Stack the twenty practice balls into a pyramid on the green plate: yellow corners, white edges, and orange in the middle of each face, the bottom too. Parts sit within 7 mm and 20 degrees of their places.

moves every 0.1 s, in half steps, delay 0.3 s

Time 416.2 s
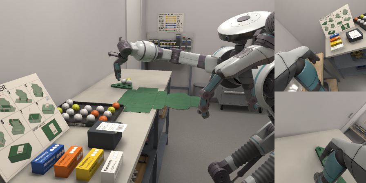C515 R462595676499600501472499596030t521524653i522593655m508554592e570559705 L559552402499600500598501519119t521514652i530370654m506370654e665574379

R481502380500492500500e433502447
R481504380500492500500e435496446
R481504380498490498500e439474444
R483502380498490498500e441452440
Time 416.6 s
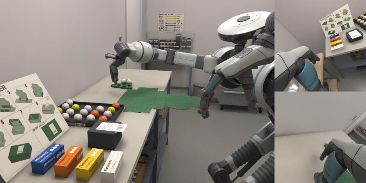C515 R458595652499600500466499594030t521524653i522593655m508554592e557559696 L559552402499600500598501519119t521514652i530370654m506370654e665574379

R483504380500490500500e444438436
R483504380500492500500e444430430
R481506380500492500500e449430425 Le500502500
R481506380498490500500e451446423
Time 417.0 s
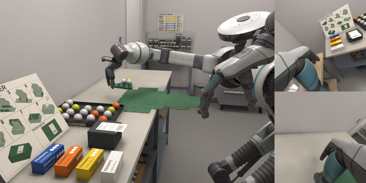C515 R455596627500600500460500592030t521524653i522593655m508554592e544554685 L559552402499600500598501519119t521514652i530370654m506370654e665574379

R483508382498490500500e452450415
R483508382498490500500e452468413
R483508382500492500500e454484413
R481510380500492502500e454496409
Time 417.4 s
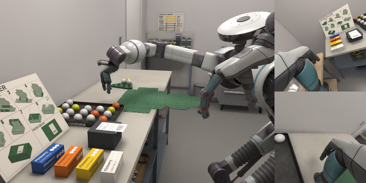C515 R451597603500600501454499589030t521524653i522593655m508554592e533542669 L559552401499600500598501519119t521514652i530370654m506370654e665574379

R481514380500490502500e456504408
R481514382500490500500e461506406
R483514386498490500500e466504408
R486518396498492500500e470508411
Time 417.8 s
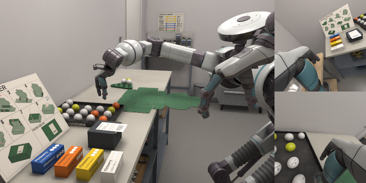C515 R447599579500600501449499586030t521524653i522593655m508554592e524537651 L559552402499600500598501519119t521514652i530370654m506370654e665574379

R488520416500492502500e478510432
R492518439500492502500e486512453
R497512470e494504477
R499504490
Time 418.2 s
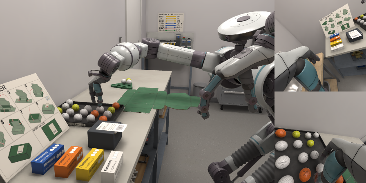C515 R444602556501600501444500583030t521524653i522593655m508554592e516538632 L559553402499600500598501519119t521514652i530370654m506370654e665574379

hold
hold
hold
R500522500498500500500
